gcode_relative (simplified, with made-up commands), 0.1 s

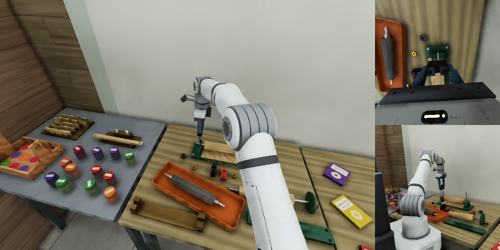R 614 419 183, 0 0 -100, 98 22 0, 52. Camera 0 188 728, 69 34 -63, 44 -90 0

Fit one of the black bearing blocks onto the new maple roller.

G91 G1 X0.1 Y0.1 Z-12.1 A0.0 B0.0 C0.0 S41.0
